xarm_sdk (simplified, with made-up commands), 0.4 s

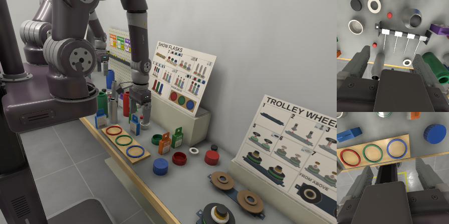R 318 -147 199, 0 0 -100, 0 -100 0, 94. L 427 471 216, 0 0 -100, 0 -100 0, 94. Base. Camera -87 -737 598, 62 63 -46, 75 -66 10
right.set_servo_cartesian([317.6, -146.7, 199.4, 179.9, 0.2, 0.0])
right.set_gripper_position(850)
left.set_servo_cartesian([426.7, 471.2, 215.9, 179.9, 0.2, 0.0])
left.set_gripper_position(850)
base.move(0.0, 0.0, 0.0)

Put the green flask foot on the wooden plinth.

right.set_servo_cartesian([329.9, -146.4, 192.2, 179.8, 0.1, 2.5])
right.set_gripper_position(751)
left.set_servo_cartesian([425.9, 470.9, 216.5, 179.9, 0.1, 0.0])
